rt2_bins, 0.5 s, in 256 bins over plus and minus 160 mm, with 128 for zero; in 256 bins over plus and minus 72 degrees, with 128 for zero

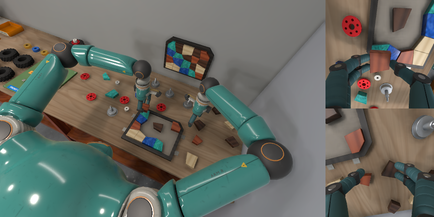R 508 -264 964, 0 1 -100, 98 -18 0, 62, tips 0 -40 145, 12 39 147, -12 40 146. L 458 -8 975, 0 0 -100, -99 -12 0, 37, tips 0 28 145, 12 -27 146, -12 -26 146. Base. Camera 56 -244 1610, 55 18 -81, 41 -91 7

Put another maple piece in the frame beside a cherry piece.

0 174 44 128 129 128 111 128 128 128 128 128 128 128 128 128 128 73 50 127 128 128 122 209 128 128 128 128 128 128 128 128 128 128 128 128
